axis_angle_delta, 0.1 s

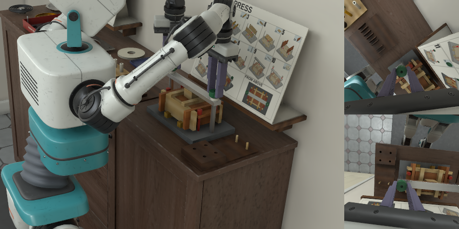R 465 -141 167, 0 0 -100, -5 100 0, 32. L 442 94 166, 0 0 -100, 92 -40 0, 34. Base. Camera -438 -1458 913, 44 77 -46, 88 -48 5

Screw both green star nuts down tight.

right position: 0.0 0.0 -0.1; rotation: 0.00 0.00 -1.00 29.3; gripper: 0.0
left position: 0.0 0.0 0.0; rotation: 0.01 0.01 -1.00 29.5; gripper: 2.4
base: 0.0 0.0 0.0
